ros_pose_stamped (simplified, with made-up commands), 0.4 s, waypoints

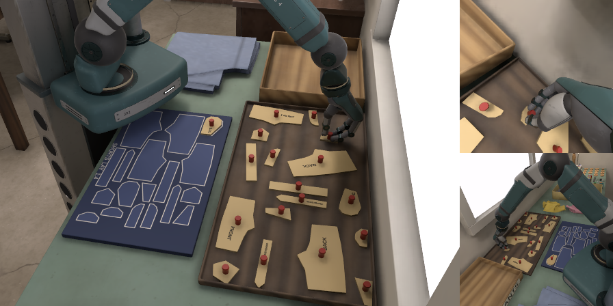R 516 309 27, -27 -17 -95, 80 51 -32, 8, tips 15 32 125, 23 55 125, 6 55 126. Base. Camera 904 -491 738, -50 55 -67, 74 67 0
pose: {position: {x: 0.5162, y: 0.3087, z: 0.0268}, orientation: {x: -0.476, y: -0.864, z: 0.143, w: 0.079}}
gripper: {position: 0.0079}
thumb: {thumb_x: 0.0149, thumb_y: 0.0322, thumb_z: 0.1247}
index: {index_x: 0.0234, index_y: 0.0551, index_z: 0.1253}
middle: {middle_x: 0.0063, middle_y: 0.0552, middle_z: 0.1257}
base: {forward: 0.0000, left: 0.0000, turn_left: 0.000}

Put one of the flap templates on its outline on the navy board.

pose: {position: {x: 0.5161, y: 0.3088, z: 0.0395}, orientation: {x: -0.477, y: -0.864, z: 0.144, w: 0.079}}
gripper: {position: 0.0040}
thumb: {thumb_x: 0.0148, thumb_y: 0.0371, thumb_z: 0.1238}
index: {index_x: 0.0234, index_y: 0.0561, index_z: 0.1258}
middle: {middle_x: 0.0063, middle_y: 0.0564, middle_z: 0.1254}
